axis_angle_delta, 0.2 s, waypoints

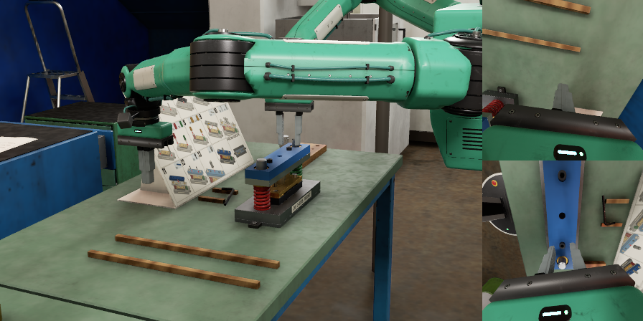R 513 -63 149, 1 1 -100, 98 17 1, 30. L 715 250 121, 0 0 -100, 100 0 0, 0. Base. Camera -46 1349 513, 42 -87 -26, -90 -43 -3

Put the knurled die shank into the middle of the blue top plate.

right position: 1.2 -2.8 2.6; rotation: -0.05 -0.03 1.00 11.5; gripper: 4.4
left position: 0.0 0.0 0.0; rotation: 0.99 -0.12 -0.05 0.1; gripper: 0.0
base: 0.0 0.0 0.0
